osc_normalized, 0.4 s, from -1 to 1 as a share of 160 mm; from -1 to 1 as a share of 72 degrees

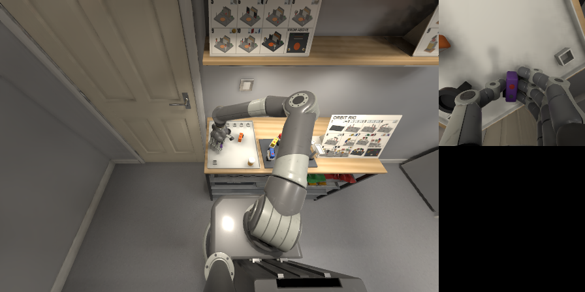R 583 149 46, -2 2 -100, -74 67 3, 21, tips 0 -23 176, 30 20 178, 0 21 178, -30 21 178. Base. Camera 10 156 897, 55 -1 -84, -1 -100 0

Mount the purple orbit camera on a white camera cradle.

[-0.001, 0.001, 0.051, 0.000, 0.000, 0.000, 0.94, 0.000, 0.019, -0.009, 0.000, -0.010, -0.004, 0.000, -0.019, -0.006, 0.000, -0.016, -0.001, 0.000, 0.000, 0.000]
